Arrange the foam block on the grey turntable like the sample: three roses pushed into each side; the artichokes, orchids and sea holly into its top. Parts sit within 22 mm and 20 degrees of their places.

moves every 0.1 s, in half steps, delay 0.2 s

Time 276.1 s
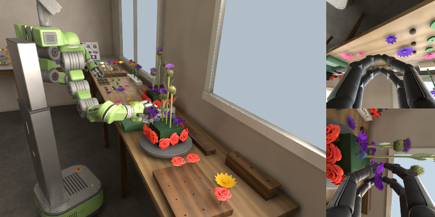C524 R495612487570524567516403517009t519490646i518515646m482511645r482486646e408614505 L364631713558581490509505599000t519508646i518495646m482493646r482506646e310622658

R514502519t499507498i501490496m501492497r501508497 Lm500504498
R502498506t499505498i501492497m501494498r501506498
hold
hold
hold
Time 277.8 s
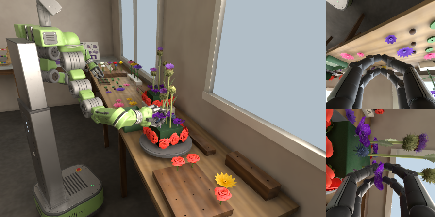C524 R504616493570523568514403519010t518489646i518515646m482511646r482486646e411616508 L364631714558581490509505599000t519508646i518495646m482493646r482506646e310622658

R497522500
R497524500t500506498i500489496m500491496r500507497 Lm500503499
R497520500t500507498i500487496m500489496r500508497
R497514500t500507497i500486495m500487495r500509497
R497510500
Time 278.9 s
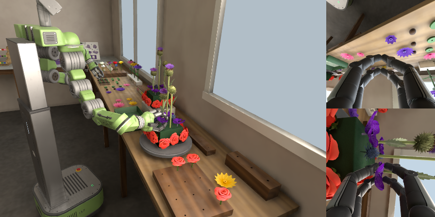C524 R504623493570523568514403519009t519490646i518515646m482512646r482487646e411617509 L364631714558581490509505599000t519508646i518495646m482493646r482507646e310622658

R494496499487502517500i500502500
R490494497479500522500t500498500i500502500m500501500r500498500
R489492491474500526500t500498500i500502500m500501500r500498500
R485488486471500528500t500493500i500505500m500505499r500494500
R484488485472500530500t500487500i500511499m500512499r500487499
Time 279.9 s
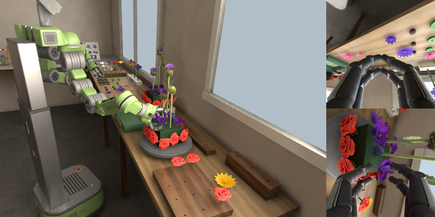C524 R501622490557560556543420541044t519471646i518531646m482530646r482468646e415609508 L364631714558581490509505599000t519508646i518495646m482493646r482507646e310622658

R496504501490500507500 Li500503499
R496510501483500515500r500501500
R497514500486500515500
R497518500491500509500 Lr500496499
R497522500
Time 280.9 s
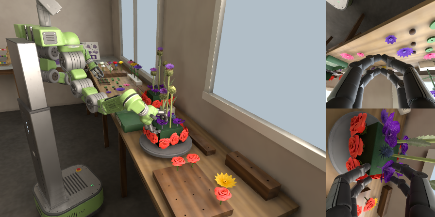C524 R501628489551570550550429549048t519470646i518534647m482532647r482470647e417609510 L364631714558581490509505599000t519508646i518495646m482493646r482506646e310622658

Ri500492499 Li500504498
hold
Ri500493499
R497502500
R496498498
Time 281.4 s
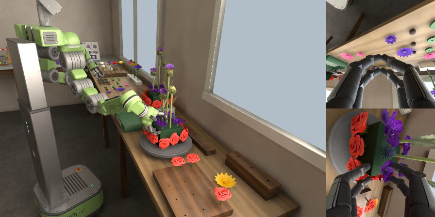C524 R501629490551570549550429549045t519470646i518531647m482530647r482470647e417609510 L364631714558581490509505599000t519508646i518495646m482494646r482506646e310622658

R494484495i500494499m500500499
R485468493499502498500m500501500
R469454495498508497500i500498500m500501500 Lm500503499
R454450501494514495500i500503500
R439452507493514493500i500504501e456528522
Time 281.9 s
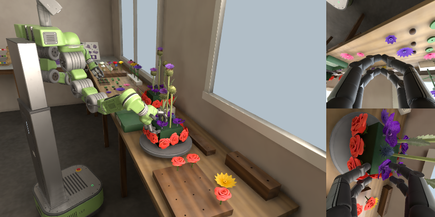C524 R499625488552570548551429548039t519470646i518525646m482529647r482470647e415609510 L365631714558581490509505599000t519508646i518495646m482494646r482506646e310622658

R435458513494512492500i500504501e458530521
R443468514498512497500
R459478512501510502500
R479488508i500501500
hold
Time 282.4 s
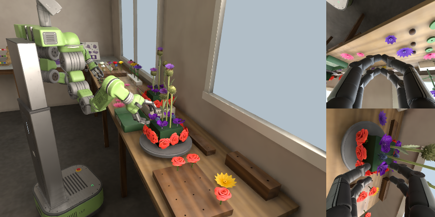C524 R485614491561570537554429545043t519470646i518529647m482530647r482470647e405614515 L364631714558581490509505599000t519508646i518495646m482493646r482506646e310622658

hold
hold
hold
hold
B499498499
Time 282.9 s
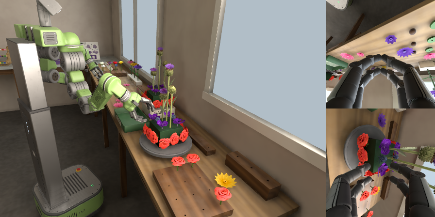C524 R484614491561570537555429544044t519470646i518530647m482530647r482470647e405614516 L364631714558581490509505599000t519508646i518495646m482493646r482506646e310622658

B498493496
B496486493
B494480489
B492474486
B491468482
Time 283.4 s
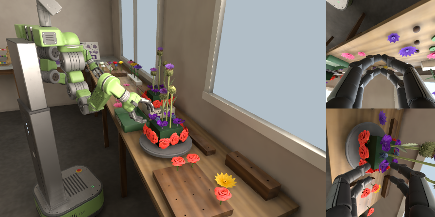C524 R484613484562570536555429544044t519470646i518530647m482530647r482470647e406614509 L369632709558581489511506599000t519508646i518495646m482493646r482506646e314622653

B489462479
Li500503499 B487457476
B486453474
B485449472
B483445470
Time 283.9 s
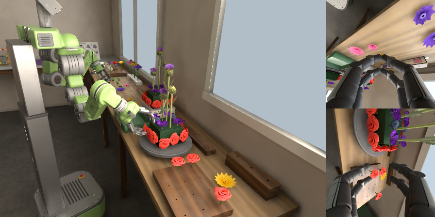C524 R486613451564570531559429539044t519470646i518530647m482530647r482470647e410614483 L390631685557581484519506598000t519508646i518495646m482493646r482506646e330622634

B482442468
B481440467
B481438466
B480437465
B480437465
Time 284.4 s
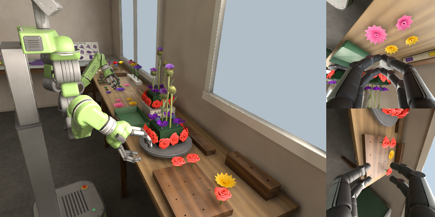C524 R484613402568570523563429531044t519470646i518530647m482530647r482470647e412614443 L417631645554581478531505595000t519508646i518495646m482493646r482506646e351622603

B480437465
B481438465
Li500504498 B481440466
B482442468
B483444470
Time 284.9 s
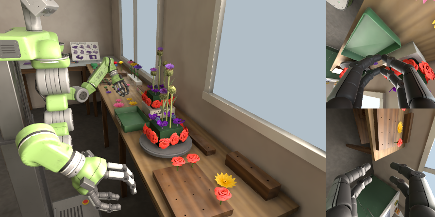C524 R475614350570570514567429523044t519470646i518530647m482530647r482470647e409614401 L440631600551581471543505590000t519508646i518495646m482493646r482506646e370622567

B484448471
B485452473
B487457476
B489462479
B490467482
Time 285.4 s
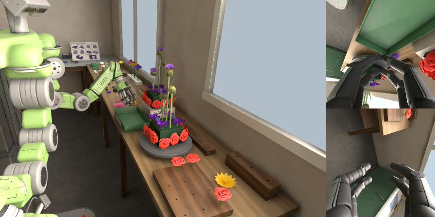C524 R461614306571570506569429515044t519470646i518530647m482530647r482470647e403614367 L455631559547581465553505585000t519508646i518495646m482493646r482506646e381622536

B492472485
B494479488
B496485492
B497491496
hold
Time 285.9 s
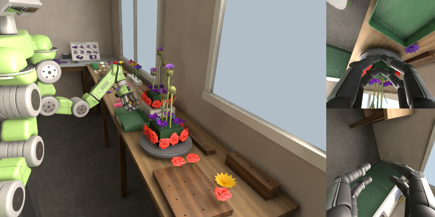C524 R455614289571570503569429512044t519470646i518530647m482530647r482470647e398614350 L460631542546581463557505582000t519508646i518495646m482493646r482506646e385622520

hold
hold
hold
hold
hold
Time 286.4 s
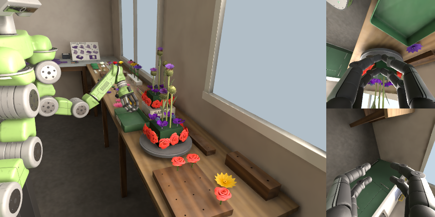C524 R454613289571570502569429512044t519470646i518530647m482530647r482470647e398614349 L460631542546581463557506582000t519508646i518495646m482493646r482506646e385622519

hold
hold
hold
R508500524502494499500t500495501i500505500m500505500r500495500 L518502501496502495500
R520504548502488496500t500491501i500509500m500509500r500491500 L540506501490506490500e522508516
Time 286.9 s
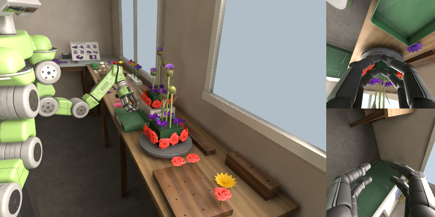C524 R454614289571570502569429512044t519470646i518530647m482530647r482470647e398614349 L460631541546581463557505582000t519508646i518495646m482493646r482506646e385622519

R531508569504482495500t500492500 L563512501485510489500e533502525
R538512586505478494500 L581520506484514492500i500503499
R548512604507474493500 L595536512492522506500
R555514616507470493500 L601550513505526521500
R556516622509466491500 L591556493529518523500
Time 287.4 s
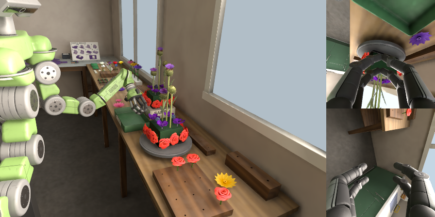C524 R464616309573566517563425520061t519461646i518538647m482538647r482461647e400619358 L478636542543575449567512574000t519508646i518495646m482493646r482506646e398620527

R555516620507466490500 L574556466548508515500
R553516617509466489500 L551550451541502505500
R551514618509466489500 L530544453526498501500
R555514623509466489500 L514536472
R557514627510466490500 L504528492
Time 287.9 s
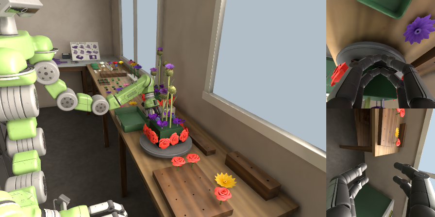C524 R479621342569558543549419532061t519461646i518539647m482538647r482461647e404625372 L496651535528591469572502569000t519508646i518495646m482493646r482506646e413619522

R557516627510468490500 L501520502
R557518627512470489500e521530529 L498516501e500502500
R556522622512470489500 L486514495500494500500t500488494i500517491m500517491r500483491e483508490
R558522621511472492500e513512515 L476514488500486500500t500479488i500530480m500530481r500470481e473522483
R559524623511474492500e526516526 L469514481498478501500t500474484i500535474m500536475r500465475e479518488
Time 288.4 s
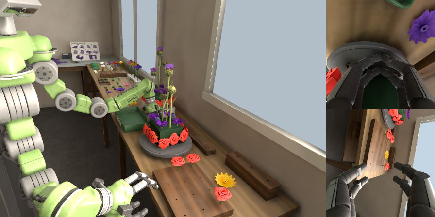C524 R495625375558548566531412536061t519461646i518539647m482538647r482461647e409631381 L497655533529591471570499571000t518508646i518496645m482494646r482506646e412621520

R556526625513474491500e517514513 L462512475498474501500e457534472
R556526622513474491500 L459512468498472501500m500534476
R556528618511476492500 L461512464498470501500i500534476
R549526605510480493500 L465512461497468502500
R541522591509484496500 L468512459497468502500t500474486i500535476m500534476
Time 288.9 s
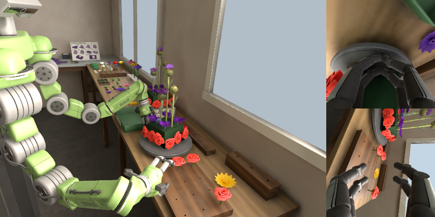C524 R510632408542536583516407532061t519461646i518539647m482538647r482461647e417633387 L489655527536591480552499586000t518506644i518497644m482495645r482505645e401629512

R533516570508488497500 L472512458497470502500
R525512551505492496500 L475512456498470501500
R514506529503496498500 L479512454497470500500t500475485i500536475
L482512451496470501500
L486512451497470502500
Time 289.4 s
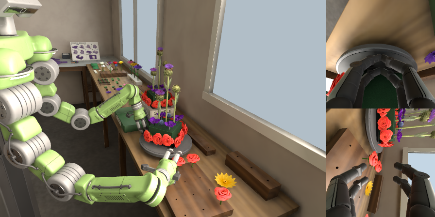C524 R518637425534530589511404528061t519461646i518539647m482538647r482461647e424633390 L482655516540591491525499597000t518506645i518497645m482495645r482505645e391633504

L492512451498470501500
L496512451498468501500
L499512451497468500500
L502512452497470500500
L505512452498470501500
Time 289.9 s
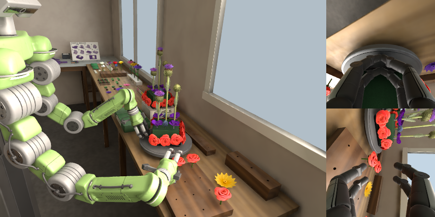C524 R518636425534529589511404527061t519461646i518539647m482538647r482461647e424633390 L481655504541591502496499600000t518506645i518497645m482495645r482505645e388634498

L508512457498472501500
L509512461498474501500
L508512470498480501500
L506512478498486501500
L501512487497492500500
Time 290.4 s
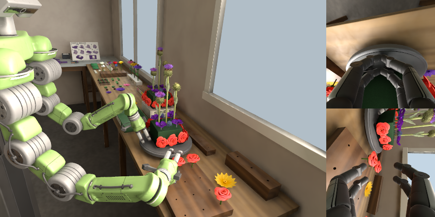C524 R518637425534529589511404527061t519461646i518539647m482538647r482461647e424633390 L484655494539591512473500596000t518506645i518497645m482495645r482505645e391632493

L496510495
L492496499
L488482497
L481468491500500500500i500536474
L475464489
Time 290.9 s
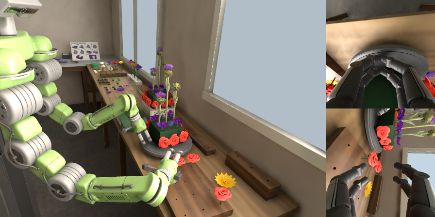C524 R518637425534529589511404527061t519461646i518539647m482538647r482461647e424633390 L484653492539591512469500595000t518506645i518496646m482495645r482505645e391632492

L479474491
L486486495
L492496499
hold
L498498501t500478486i500533477m500531479r500469479
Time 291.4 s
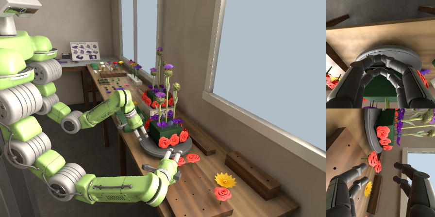C524 R518637425534529589511404527061t519461646i518539647m482538647r482461647e424633390 L480648490539591512469500595000t518506645i518496646m482495645r482505645e390630492

Lt500484491i500524485m500522486r500478486
Lt500491495i500515492m500513493r500487493
Lt500499499i500504498m500502498r500498498
L497500502t500500499i500501499m500500499r500501499
R497500500 Lt500500499m500500499
hold
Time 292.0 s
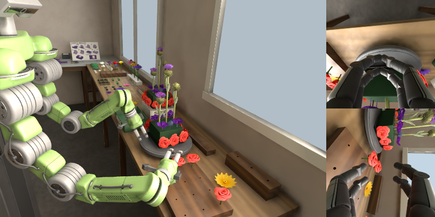C524 R518637425534529589511404527061t519461646i518539647m482538647r482461647e424633390 L480648490539591512469500595000t518508646i518496646m482493645r482506645e390630492

L497498502
hold
Lr500498500
R497504502t500505500i500495500m500495500r500505500 Lm500502500
R494516505
R493524510t500505500i500495500m500495500r500505500 Lt500498499
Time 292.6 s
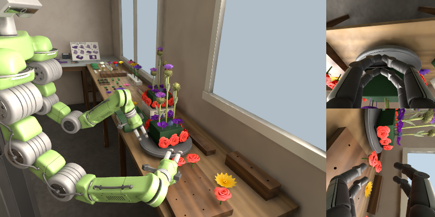C524 R518637425534529589511404527060t519462646i518538647m482538647r482462647e423633390 L479648490539591512469500595000t518509645i518495646m482493645r482507645e390630492

R496528518t500505500i500495500m500495500r500505500 Lr500498499
R503528528t500505500i500495500m500495500r500505500 Lr500497499
R507528537t500505500i500494500m500495500r500505500 Li500503499m500503499
R508524539t500505500i500494500m500495500r500505500
R509518536t500505500i500494500m500495500r500505500
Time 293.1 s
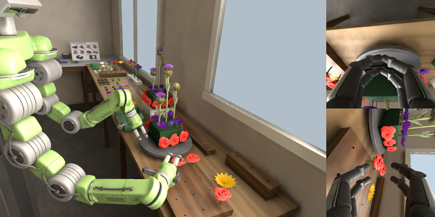C524 R518645431534529589511404527044t519470646i518530647m482530647r482469647e422635392 L479648490539591512469500595000t518509645i518495646m482493645r482507645e390630492

R509512536t500505500i500494500m500495500r500505500
R512510541t500505500i500494500m500495500r500505500 Lt500497499
R512510541t500505500i500494500m500495500r500505500
R510510535t500505500i500494500m500495500r500505500 Lr500497499
R507508527t500505500i500494500m500495500r500505500 Lt500498500
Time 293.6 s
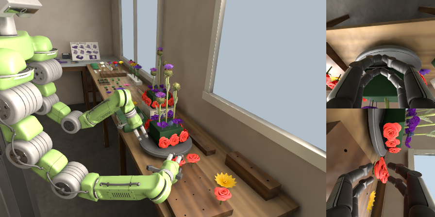C524 R522649441534529589511404527028t519478646i518522647m482523647r482476647e424636396 L479648490539591512469500595000t518509645i518495646m482493645r482507645e389630492

R505502516t500505500i500494500m500495500r500505500 Lm500503499
R500500507t500505500i500499499m500495500r500505500
Rt499500500m500495500r500505500
Rt500499500m500499500r500505500 Lt500497499
Rr500505500
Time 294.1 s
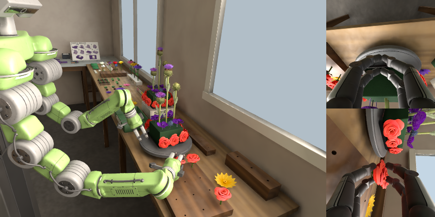C524 R523650445534529589511404527020t519483647i518519647m482518647r482483647e425635397 L479648490539591512469500595000t518509646i518495646m482493646r482507645e389630492

Rt500503499i500497499m500495498r500503499
Rt500506498i500492498m500490497r500507497 Lr500496499
Rt500510497i500487496m500485495r500512495
R497488502t500509497i500486495m500484494r500513494 L496490508500502503500m500504499
R498468501 L491474521499508508500e516486508
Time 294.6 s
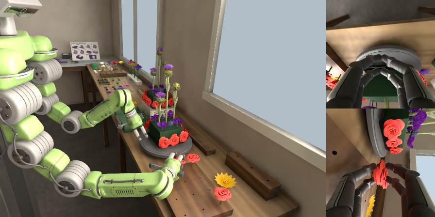C524 R523650445534529589511404527017t519484646i518518646m482516647r482485647e425636397 L480648490539591512469500595000t518508646i518495646m482493646r482506646e389630492

R494452502498498497500t500507498i500490497m500489496r500511496e504490499 L487458539495512511500e523474515
R488446504496494495500t500505498i500493498m500491497r500509497e506498501 L484444556492514513500e523452525
R471454511490486490500t500506498i500492498e507504500 L479440577486516515500e513428538
R448470520479472481500i500492497m500490497 L477440598477514512500t500498499
R431484531470460475500t500506497i500490496m500489496r500510496 L477456615464508501500
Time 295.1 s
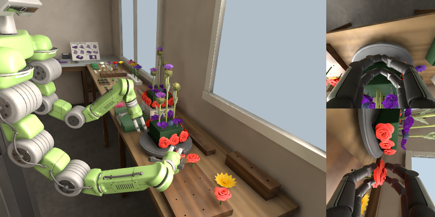C524 R520640446531531590506405531015t519485646i518517646m482515647r482486646e425635397 L476637502530595503480504598000t518508646i518495646m482493646r482506646e393620497

R424492538466454470500t499507497i500489495m500488495r500511495 L481478627453498490500
R425494542464450467500i500489496m500487495r500512495e504496509 L503496626449488478500e491492573
R427498546464446467500 L536506617454482467500
R431500548465444469500m500488495r500511496 L565508589467480465500
R435502550465446469500t500507497 L585502552484480467500
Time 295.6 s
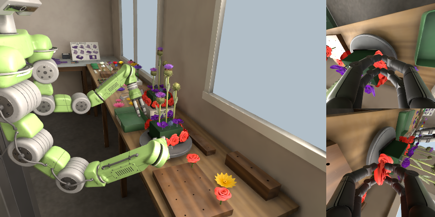C524 R501638455507554584463423552013t518486646i518515646m482514646r482487645e425634401 L477631533542584466481545587000t518508646i518495646m482493646r482506646e393613516

R438504550467446467500 L589498520497484472500
R440506551467444467500 L574494500504486478500
R443506551466444470500 L550494494505490486500
R446506552468446469500 L523496494504496492500
R453508551468446466500
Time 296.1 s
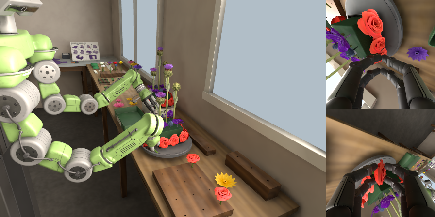C524 R484641469489579561420457542012t519486645i518515646m482514646r482488645e427630412 L497631540563571468481554582000t518508646i518495646m482493646r482506646e399617521

R459510549467448465500t499504499i500494498m500493497r500506498 Lr500497499
R462508547469448464500
R467510543471450464500i500493498m500492497r500507498
R474510539473450463500t500506498i500491497m500490496r500508497
R481510536473452460500t500507497i500490496m500489496r500510496
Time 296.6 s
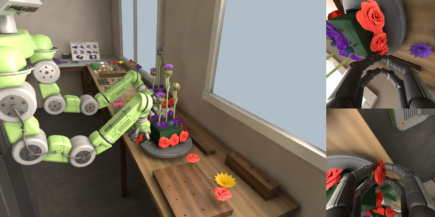C524 R474644481496595530400494504013t519486646i518515646m482514646r482488646e422624424 L498631540564570468481554582000t518508646i518495646m482494646r482507646e399617520

R488508531477456462500
R493508525481462467500
R496506518486470473500
R498504511489478478500t499503499i500494498m500493498r500505498
R499502506493486487500
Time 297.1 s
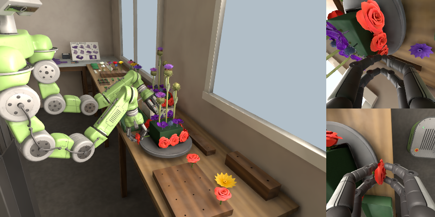C524 R472647489519597513409522465012t519487645i518515646m482513646r482488645e417629433 L498631540564570469481554582000t518508646i518495646m482494646r482507646e399618520

hold
Re487472485
hold
hold
hold
hold
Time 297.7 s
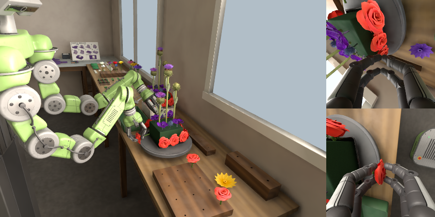C524 R473647490523597511413526458013t519486646i518515646m482514646r482487646e417631435 L498631540564570469481554582000t518508646i518495646m482494646r482507646e399618520

R499498496 L499498496
Re485472483
R499498496 L498498494
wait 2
R505492496496500505500
R513484498494500512500
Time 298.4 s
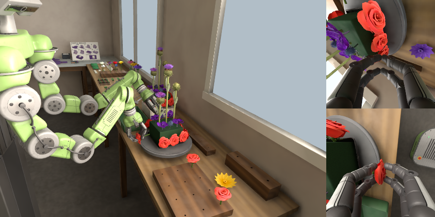C524 R473647490523597511413526458013t519486646i518515646m482514646r482487646e417631434 L498631539564570469481554582000t518508646i518495646m482494646r482507646e399618520

R520486503495500511500e523452511 Li500504499e503502500
R525494507e521470512 L499498498
R527498510e518482511 Le503502500
R523500511e517486510 Lt500497499e503504500
R516496508t500505498m500492497e513488508 Le503504500
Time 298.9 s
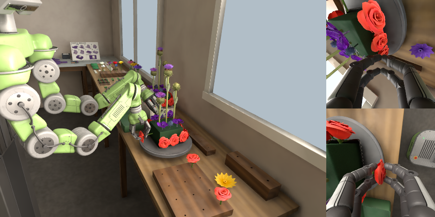C524 R478646491517598508411519458013t519486646i518515646m482514646r482487646e422622437 L498631539564570469481554582000t518508646i518495646m482494646r482507646e399618520

R514496505t500505498i500491496m500490496r500506498e509492506
Rt500506498i500489496m500488495r500507498
Ri500488495r500508497
hold
hold
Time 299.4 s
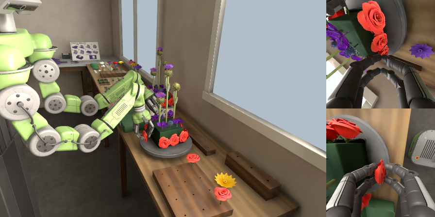C524 R481646493517598508411519458012t519487645i518515646m482514646r482488646e423620438 L498631539564570469481554582000t518508646i518495646m482494646r482507646e399619520

R498496497502498499500t500505498i500492497m500491496r500506498
R498498497504498495500t500502499i500497499m500497499r500502499
R498498497511500487500t500499500i500501500m500501500r500499500 Lt500498499
R496498495518500480500i500501500m500502500r500499500
R493494493528502470500t500498500i500502500m500502500r500498500
R491492491536504461500t500498500i500502500m500502500r500497500
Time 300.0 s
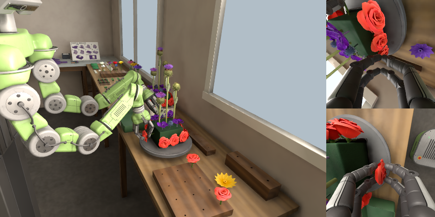C524 R481645493525596515414529459015t519486646i518517646m482516646r482487646e420625435 L498631540564570468481554582000t518508646i518495646m482494646r482507646e399619520

R492488489542504455500t500494500i500505500m500506500r500492500
R492484489539506455500t499486500i500513500m500513499r500487500
R495486489523504471500i500516501m500513500r500487501
Ri500510501m500509500r500490501
R500500500502500499500t500497501i500502501m500503501
